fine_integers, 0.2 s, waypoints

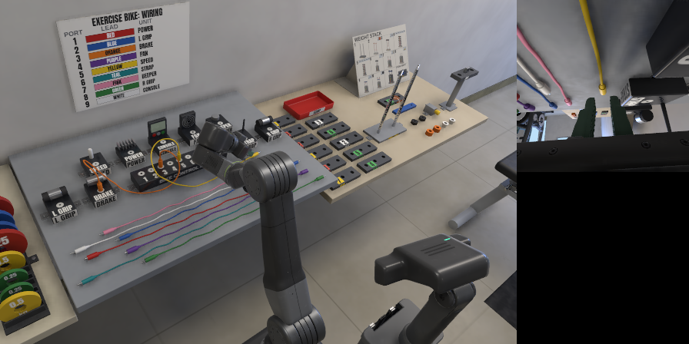R 629 -240 45, 10 -75 -66, 99 13 1, 19. Base. Camera -215 483 974, 54 -50 -68, -60 -79 12
62936,-24043,4530,15838,18062,-7115,1875,0,0,0

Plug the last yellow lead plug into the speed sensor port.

63323,-26260,3581,16162,18468,-6794,1875,-6,-1,2
